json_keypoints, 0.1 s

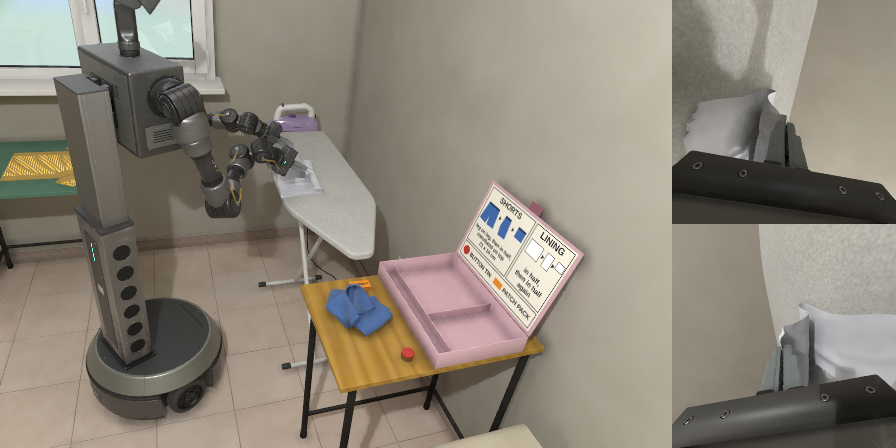R 586 -254 187, 84 -25 -49, -47 14 -87, 2. L 695 -48 187, 74 -46 -49, 42 -26 87, 2. Base. Camera -648 -1543 1049, 64 56 -53, 70 -71 9
{"right": {"points": [486.1, -224.9, 245.9, 591.6, -256.0, 196.7, 581.2, -252.8, 177.4]}, "left": {"points": [606.0, 6.5, 245.7, 699.7, -51.2, 196.7, 690.5, -45.6, 177.4]}, "base": [0.0, 0.0, 0.000]}

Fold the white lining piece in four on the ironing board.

{"right": {"points": [472.2, -215.7, 245.9, 574.1, -247.3, 190.0, 563.7, -244.2, 173.0]}, "left": {"points": [591.5, 14.1, 245.3, 682.4, -41.8, 189.6, 673.2, -36.2, 172.6]}}
